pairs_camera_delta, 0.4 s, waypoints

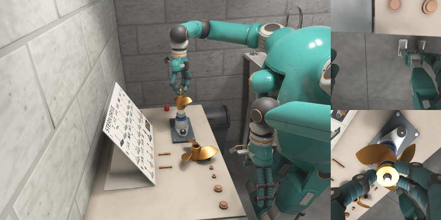R 62 -87 1089, 4 88 47, 66 -38 65, 22, tips 0 -20 145, 12 18 146, -12 20 146. L 260 209 735, 6 88 48, -5 -47 88, 126, tips 0 75 145, 12 -74 147, -12 -74 147. Base. Camera 1453, -5 -88 -47

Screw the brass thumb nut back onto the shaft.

R: position x=+0 y=+2 z=+3 rotation rx=+0.8 ry=+20.0 rz=+11.1 grip=-15 thumb thumb_x=+0 thumb_y=+20 thumb_z=-9 index index_x=+0 index_y=-15 index_z=-6 middle middle_x=+0 middle_y=-16 middle_z=-6 | base forward=+0 left=+0 turn_left=+0.0
